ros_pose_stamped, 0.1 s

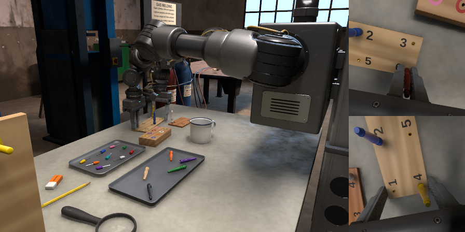R 652 -102 16, -3 17 -99, 98 17 0, 74. L 646 71 23, 0 0 -100, -17 99 0, 11. Base. Camera -73 897 397, 51 -81 -29, -84 -54 0
right_pose: {position: {x: 0.6520, y: -0.1015, z: 0.0163}, orientation: {x: -0.640, y: -0.764, z: -0.055, w: 0.065}}
right_gripper: {position: 0.0744}
left_pose: {position: {x: 0.6455, y: 0.0711, z: 0.0226}, orientation: {x: 0.084, y: -0.996, z: 0.001, w: 0.001}}
left_gripper: {position: 0.0111}
base: {forward: 0.0000, left: 0.0000, turn_left: 0.000}

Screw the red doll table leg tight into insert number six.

right_pose: {position: {x: 0.6519, y: -0.1013, z: 0.0167}, orientation: {x: -0.640, y: -0.764, z: -0.055, w: 0.065}}
right_gripper: {position: 0.0707}
left_pose: {position: {x: 0.6457, y: 0.0709, z: 0.0223}, orientation: {x: -0.168, y: -0.986, z: 0.001, w: 0.001}}
left_gripper: {position: 0.0084}
base: {forward: 0.0002, left: 0.0000, turn_left: 0.000}
